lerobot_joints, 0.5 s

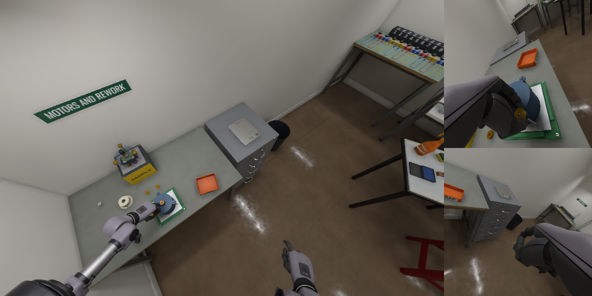R joints -44 -8 134 -2 -53 -7, 231 -250 246, 0 0 -100, 100 0 0, 0, tips 32 78 94, 26 110 121, 5 41 64, -11 37 59, -27 36 54. L joints -39 29 100 40 -24 -19, 220 400 104, -1 -1 -100, -97 24 1, 17, tips 15 -30 124, 22 -61 126, 5 -62 125, -12 -41 57, -27 -38 53. Torso joints 702. Base. Camera 223 21 1019, 47 15 -87, 31 -95 0
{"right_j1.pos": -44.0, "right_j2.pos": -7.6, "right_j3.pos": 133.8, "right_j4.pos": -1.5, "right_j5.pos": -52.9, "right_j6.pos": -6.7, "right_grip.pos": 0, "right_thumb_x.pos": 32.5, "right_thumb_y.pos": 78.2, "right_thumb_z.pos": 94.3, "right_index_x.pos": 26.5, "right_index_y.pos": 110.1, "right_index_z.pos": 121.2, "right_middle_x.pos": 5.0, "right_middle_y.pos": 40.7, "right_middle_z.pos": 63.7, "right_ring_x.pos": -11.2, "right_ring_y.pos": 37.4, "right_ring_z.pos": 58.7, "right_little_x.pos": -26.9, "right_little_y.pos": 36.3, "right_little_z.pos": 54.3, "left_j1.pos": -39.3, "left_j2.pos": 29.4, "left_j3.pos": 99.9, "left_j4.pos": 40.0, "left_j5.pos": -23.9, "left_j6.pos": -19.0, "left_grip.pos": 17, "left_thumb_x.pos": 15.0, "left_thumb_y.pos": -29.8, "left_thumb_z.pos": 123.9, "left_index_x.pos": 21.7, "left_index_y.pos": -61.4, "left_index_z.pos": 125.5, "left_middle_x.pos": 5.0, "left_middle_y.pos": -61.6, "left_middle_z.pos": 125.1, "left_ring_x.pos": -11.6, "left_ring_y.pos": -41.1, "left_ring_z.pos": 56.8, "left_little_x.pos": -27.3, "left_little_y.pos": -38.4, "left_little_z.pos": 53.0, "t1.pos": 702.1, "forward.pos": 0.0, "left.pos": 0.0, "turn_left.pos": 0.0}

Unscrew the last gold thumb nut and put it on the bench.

{"right_j1.pos": -44.0, "right_j2.pos": -7.6, "right_j3.pos": 133.8, "right_j4.pos": -1.5, "right_j5.pos": -52.8, "right_j6.pos": -6.8, "right_grip.pos": 0, "right_thumb_x.pos": 32.4, "right_thumb_y.pos": 78.1, "right_thumb_z.pos": 94.3, "right_index_x.pos": 26.5, "right_index_y.pos": 110.0, "right_index_z.pos": 120.8, "right_middle_x.pos": 5.0, "right_middle_y.pos": 40.1, "right_middle_z.pos": 64.1, "right_ring_x.pos": -11.1, "right_ring_y.pos": 37.9, "right_ring_z.pos": 58.4, "right_little_x.pos": -26.6, "right_little_y.pos": 36.3, "right_little_z.pos": 54.2, "left_j1.pos": -38.1, "left_j2.pos": 15.2, "left_j3.pos": 94.2, "left_j4.pos": -24.4, "left_j5.pos": -28.5, "left_j6.pos": 59.9, "left_grip.pos": 2, "left_thumb_x.pos": 17.0, "left_thumb_y.pos": -44.8, "left_thumb_z.pos": 119.5, "left_index_x.pos": 20.7, "left_index_y.pos": -51.3, "left_index_z.pos": 122.3, "left_middle_x.pos": 5.0, "left_middle_y.pos": -53.7, "left_middle_z.pos": 121.4, "left_ring_x.pos": -11.5, "left_ring_y.pos": -41.2, "left_ring_z.pos": 56.6, "left_little_x.pos": -27.2, "left_little_y.pos": -38.9, "left_little_z.pos": 51.9, "t1.pos": 702.2, "forward.pos": 0.0, "left.pos": 0.0, "turn_left.pos": 0.0}
